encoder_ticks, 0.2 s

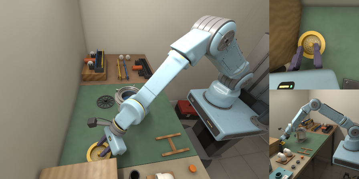R joints -14 52 4 87 56 -2 123, 744 205 54, 64 20 -74, 30 -95 0, 30. Torso joints 524. Camera 692 423 513, -18 -74 -65, -98 17 8
1887,2639,2092,3039,2680,2024,3447,30,524

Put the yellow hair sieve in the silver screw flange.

1900,2640,2103,3035,2661,2041,3429,30,524
